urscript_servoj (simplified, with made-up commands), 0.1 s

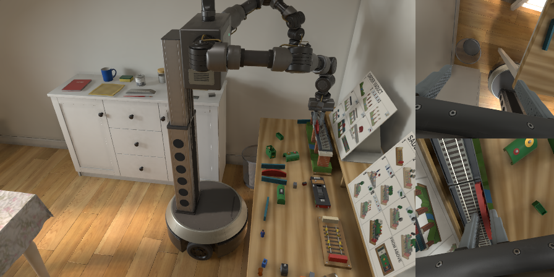R joints 90 0 -114 62 -68 11 64, 597 -59 964, 0 0 -100, -100 -1 0, 18. L joints -56 131 32 106 -55 13 140, 482 440 1059, 0 0 -100, 0 -100 0, 110. Torso joints 855. Base. Camera 327 -1422 1716, -17 82 -54, 98 19 -3
right: servoj([1.5695, -0.0080, -1.9925, 1.0826, -1.1903, 0.1910, 1.1206])
right: rq_move(213)
left: servoj([-0.9688, 2.2850, 0.5587, 1.8531, -0.9626, 0.2269, 2.4401])
left: rq_move(0)
set_torso([0.855])
set_base([0.000, 0.000, 0.0000])

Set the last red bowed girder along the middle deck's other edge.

right: servoj([1.6241, 0.0682, -1.9943, 1.1801, -1.1953, 0.2054, 1.0102])
left: servoj([-0.9685, 2.2868, 0.5597, 1.8551, -0.9633, 0.2263, 2.4434])
set_base([0.000, 0.000, -0.0001])
